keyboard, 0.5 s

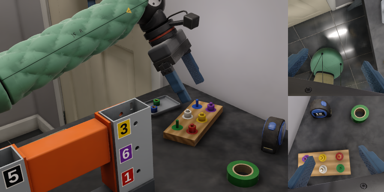R 89 373 773, 46 86 -20, -39 0 -92, 90. L -157 253 1117, 0 100 0, 8 0 -100, 110. Camera 507, -2 45 89, 100 4 0

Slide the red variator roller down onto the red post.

R> r9 w1
